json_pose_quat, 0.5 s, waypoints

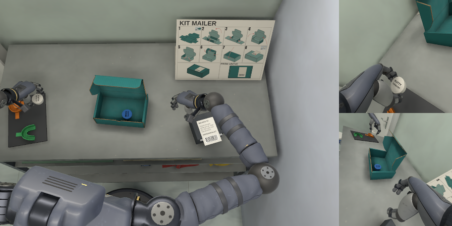R 510 -254 140, -14 11 -98, 63 77 0, 45, tips 15 17 125, 24 77 125, 7 77 125, -10 40 66, -21 39 59. L 522 378 103, 0 0 -100, -95 31 0, 35, tips 14 -22 124, 24 -74 126, 6 -71 124, -10 -40 58, -21 -40 52. Base. Camera 40 -238 1314, 36 2 -93, 9 -100 1
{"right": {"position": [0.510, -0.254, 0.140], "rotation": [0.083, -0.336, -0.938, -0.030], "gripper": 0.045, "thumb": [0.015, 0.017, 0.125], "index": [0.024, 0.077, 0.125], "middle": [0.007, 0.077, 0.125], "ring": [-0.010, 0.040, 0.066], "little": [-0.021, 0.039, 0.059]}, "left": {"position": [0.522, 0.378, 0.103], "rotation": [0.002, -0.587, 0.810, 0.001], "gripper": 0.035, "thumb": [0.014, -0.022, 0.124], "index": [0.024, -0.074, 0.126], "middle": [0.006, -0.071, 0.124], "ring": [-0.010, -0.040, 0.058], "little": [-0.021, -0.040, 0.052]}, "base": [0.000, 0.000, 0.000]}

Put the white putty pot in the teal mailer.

{"right": {"middle": [0.006, 0.077, 0.125], "little": [-0.021, 0.039, 0.060]}, "left": {"position": [0.460, 0.270, 0.108], "rotation": [-0.001, -0.532, 0.847, 0.001], "gripper": 0.020, "thumb": [0.016, -0.035, 0.121], "index": [0.023, -0.064, 0.123], "middle": [0.006, -0.067, 0.123], "ring": [-0.011, -0.041, 0.057], "little": [-0.021, -0.041, 0.052]}}
